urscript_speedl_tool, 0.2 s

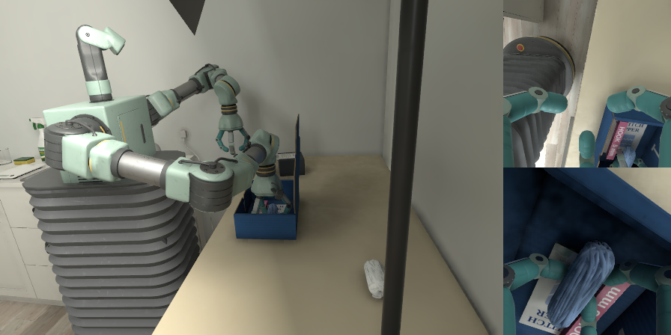R 15 467 873, 0 100 0, -99 0 17, 36, tips 0 -31 133, 19 13 130, -19 13 130. L -96 324 1156, 0 100 0, 87 0 50, 46, tips 0 31 132, 27 -16 132, -27 -16 132. Base. Camera 1273, -3 32 95, 100 9 0

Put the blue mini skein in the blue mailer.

speedl(in_tool([0.000, 0.000, 0.000, 0.00, 0.00, 0.00]), a=5) # right
rq_move(187) # right
set_thumb([0.000, -0.015, 0.016]) # right
set_index([0.018, 0.011, 0.003]) # right
set_middle([-0.017, 0.011, 0.003]) # right
speedl(in_tool([0.000, 0.000, 0.000, 0.00, 0.00, 0.00]), a=5) # left
rq_move(172) # left
set_thumb([0.000, 0.000, 0.000]) # left
set_index([0.000, 0.000, 0.000]) # left
set_middle([0.000, 0.000, 0.000]) # left
set_base([0.000, 0.000, 0.00])
